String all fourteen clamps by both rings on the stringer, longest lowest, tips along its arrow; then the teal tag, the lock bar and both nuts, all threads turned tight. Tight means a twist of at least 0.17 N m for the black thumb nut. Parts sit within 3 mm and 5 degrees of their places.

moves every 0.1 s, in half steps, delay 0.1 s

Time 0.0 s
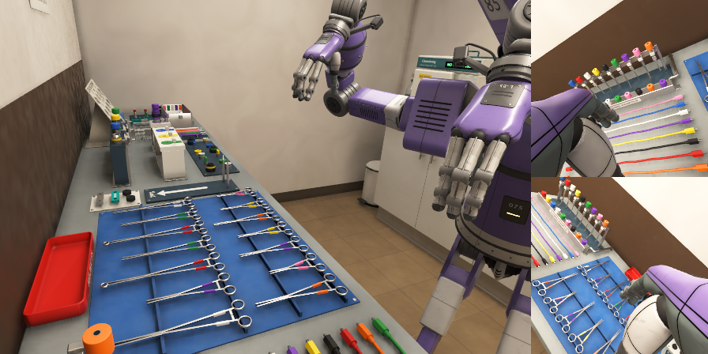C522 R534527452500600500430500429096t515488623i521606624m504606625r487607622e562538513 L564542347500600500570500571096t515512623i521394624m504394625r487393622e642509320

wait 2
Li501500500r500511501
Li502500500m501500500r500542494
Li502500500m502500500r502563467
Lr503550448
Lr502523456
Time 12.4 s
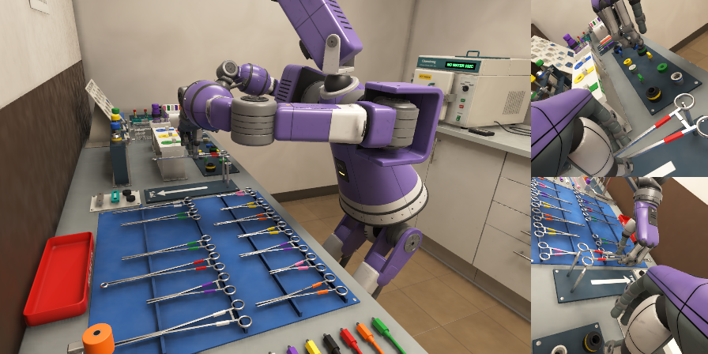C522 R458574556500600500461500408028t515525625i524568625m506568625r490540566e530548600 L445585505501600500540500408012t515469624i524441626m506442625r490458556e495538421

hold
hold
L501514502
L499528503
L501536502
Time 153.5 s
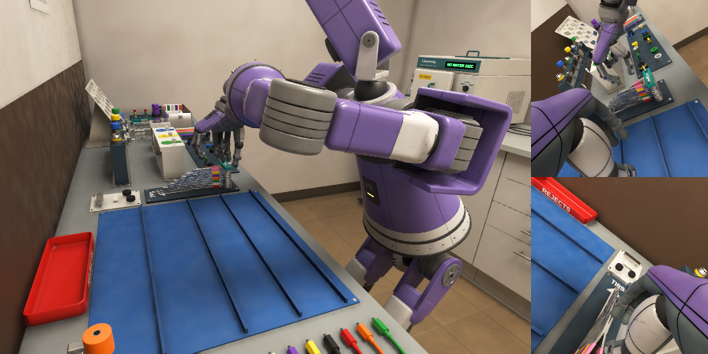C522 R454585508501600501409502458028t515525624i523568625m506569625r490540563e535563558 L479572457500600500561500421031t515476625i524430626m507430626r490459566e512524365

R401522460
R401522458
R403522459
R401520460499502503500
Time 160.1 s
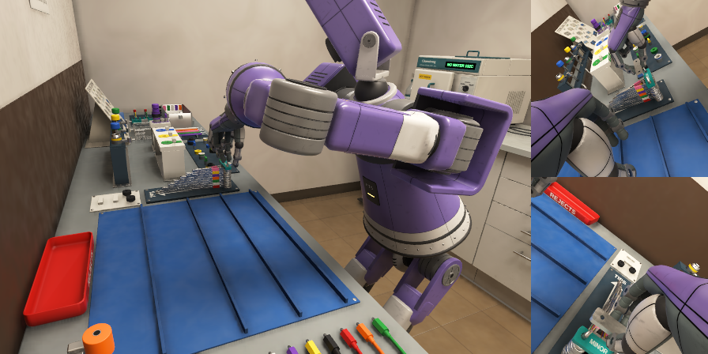C522 R468584514498600500409498458013t515533624i523562625m506561625r490542556e547575554 L479572457500600500561500421031t515476625i524430626m507430626r490459566e512524365

hold
R501500502
hold
hold
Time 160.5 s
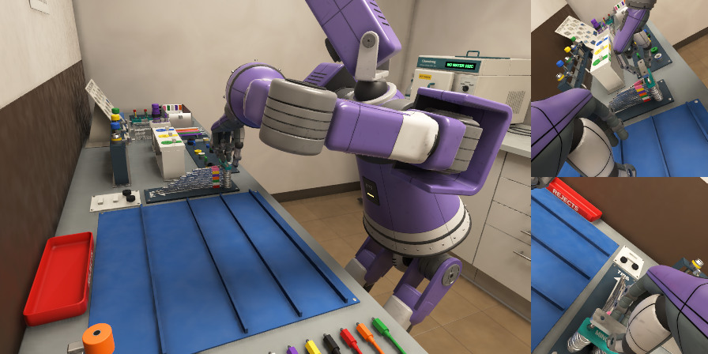C522 R469586515499600500410499457013t514533624i523561625m506561625r490543555e548576553 L479572457500600500561500421031t515476625i524430626m507430626r490459566e512524365

R500500500
R500504500501502497500
R499510498
R499512498502502499500
R500512500
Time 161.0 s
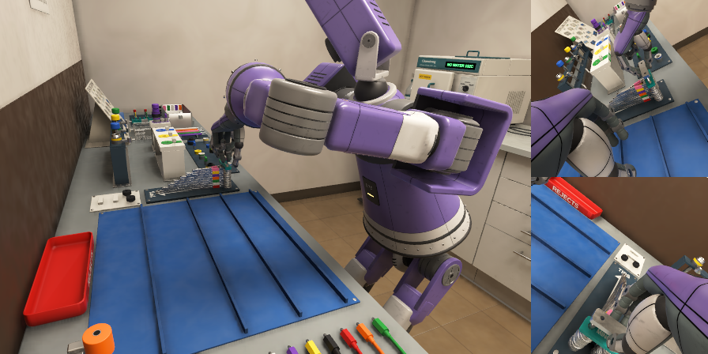C522 R469587515500600501409500458013t514533624i523561625m506561625r490543555e548575553 L479572457500600500561500421031t515476625i524430626m507430626r490459566e512524365

R500510500
R500512500
R500512500
R500512500
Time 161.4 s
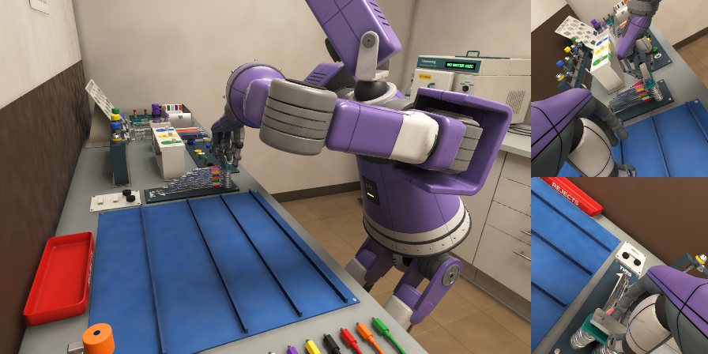C522 R469590515500600501409500459013t514533624i523561625m506561625r490543555e549576553 L479572457500600500561500421031t515476625i524430626m507430626r490459566e512524365

R500510500
R500510500
hold
R500500500
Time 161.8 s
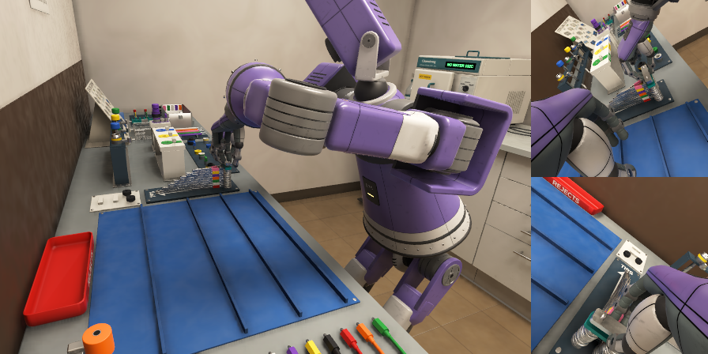C522 R469592514500600501409500459013t514533624i523561625m506561625r490543555e550577553 L479572457500600500561500421031t515476625i524430626m507430626r490459566e512524365

hold
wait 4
R500498500t501516495i499493498m500492497
Rt500507498i500497499m500497499
Rt500499500i500501500m499500500
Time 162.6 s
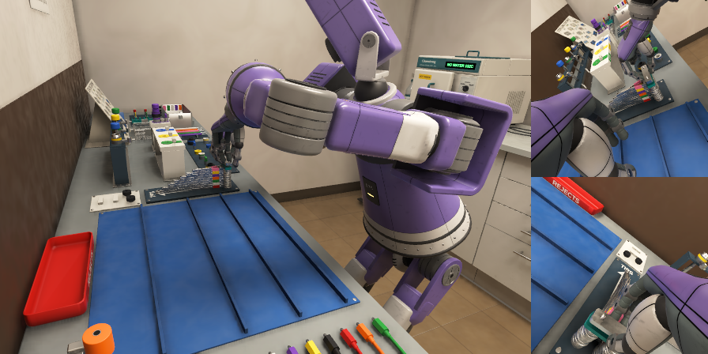C522 R469591514500600501409500459013t514533624i523561625m506561625r490543555e550577553 L479572457500600500561500421031t515476625i524430626m507430626r490459566e512524365

R500494500m500501500
R500470500t500498500i500502500m500501500
R491448499t500498500i500502500m500502500
R460462487t500495500i500505500m500505500r500499502
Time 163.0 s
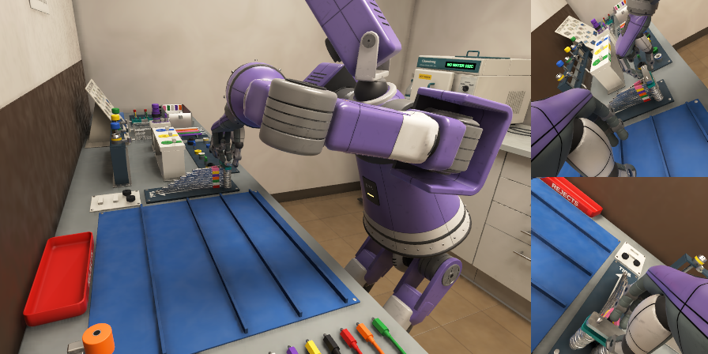C522 R469587514500600501409500459017t514531625i523563625m505562626r490543555e549576553 L479572457500600500561500421031t515476625i524430626m507430626r490459566e512524365

R425490475t501492500i500508501m500508500r500498506
R404514468500502500500i500506501m501507500r500497507
R401522466r500498506
R401524466498502501500r500499505
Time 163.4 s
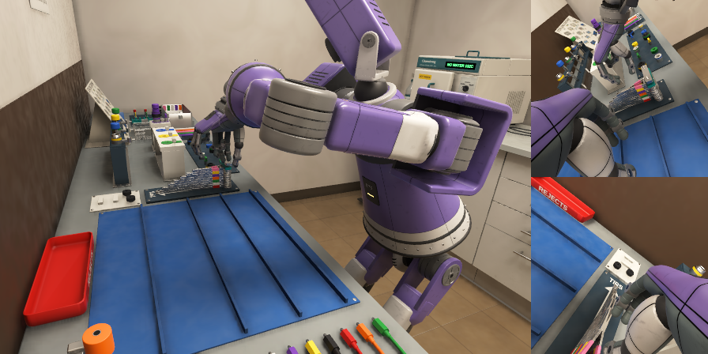C522 R453586509500600501409501459032t515523625i523571626m506570626r490540562e535567556 L479572457500600500561500421031t515476625i524430626m507430626r490459566e512524365

R400526469
R397526467
R397526467501502502500
R399526467
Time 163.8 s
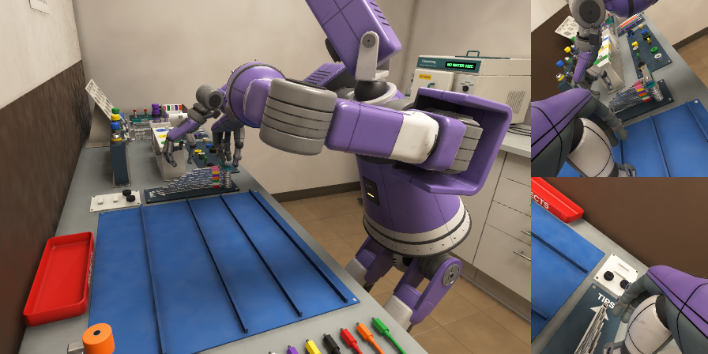C522 R432591502501600501408501460033t515522625i523571626m506571626r490540565e517552556 L479572457500600500561500421031t515476625i524430626m507430626r490459566e512524365

R400528469499502503500e405390444
R400526469e405414425
R401530466e408446416
R401532466499502503500e416478413
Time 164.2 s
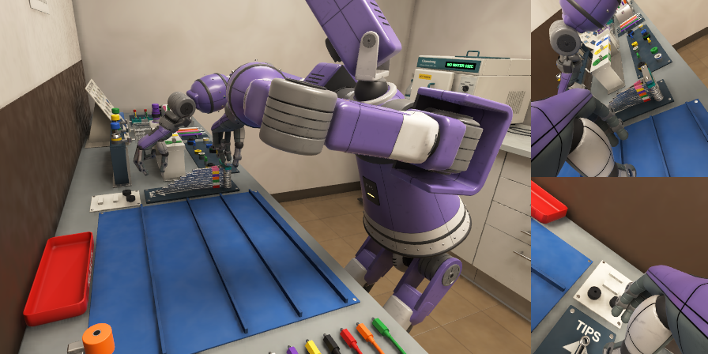C522 R412596496501600501408501461033t515522625i523571626m506571626r490540566e497529545 L479572457500600500561500421031t515476625i524430626m507430626r490459566e512524365

R411540470
R430544476
R455540485
R479526494
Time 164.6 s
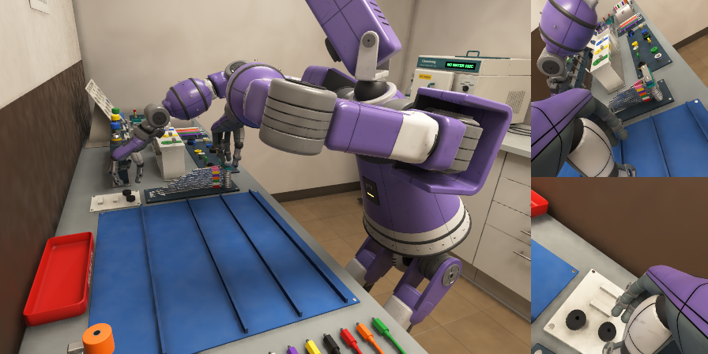C522 R395604490501600500408501461034t515522625i523571626m506571626r490540566e482528528 L479572457500600500561500421031t515476625i524430626m507430626r490459566e512524365

hold
hold
hold
R500514500
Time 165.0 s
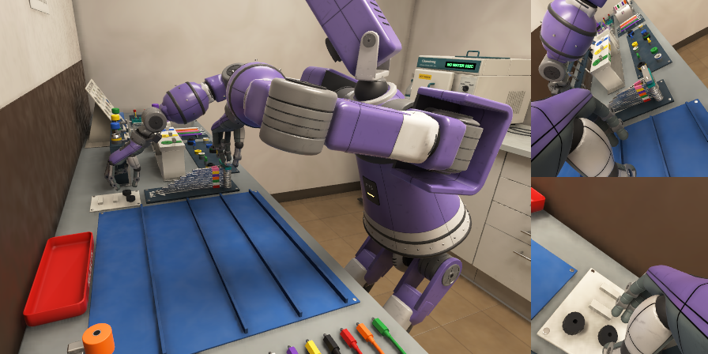C522 R394606490500600500408500462034t515522625i523571626m506571626r490540566e479530525 L479572457500600500561500421031t515476625i524430626m507430626r490459566e512524365

R500524500
R501528502
R500522500
R500514500
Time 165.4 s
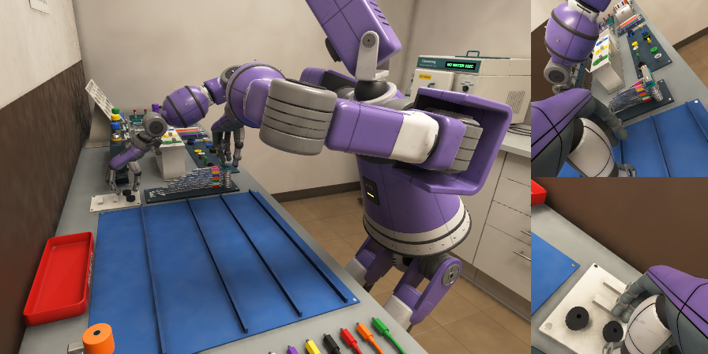C522 R394610490500600500408500462033t515522625i523571626m506571626r490540566e479532524 L479572457500600500561500421031t515476625i524430626m507430626r490459566e512524365

Ri501501500
Ri501503500
hold
Rt500504500i501499500m500497500
Rt500506500i500497501m500494500
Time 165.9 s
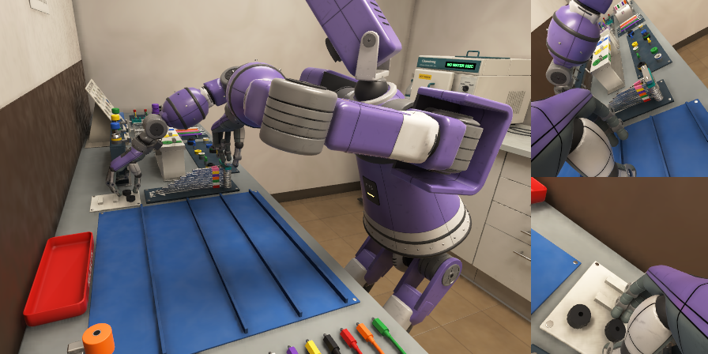C522 R394611490500600500408500462032t515522625i523568625m506571626r490540566e479532524 L479572457500600500561500421031t515476625i524430626m507430626r490459566e512524365

hold
Rt500505500i500495500m500494500
Rt500505500i500494500m500494500
Rt500502500i500494500m500494500
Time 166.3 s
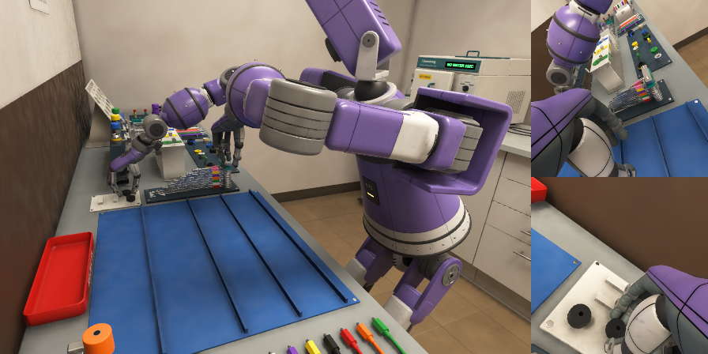C522 R394612490500600500408500462022t515528625i524565626m506565626r490540566e478532524 L479572457500600500561500421031t515476625i524430626m507430626r490459566e512524365

Rt500503499i500498499m500498499
Rt501509497i499498498m500498498r500501499
Rt502514496i499497498m500497497r500500497
Ri499495499m500495498
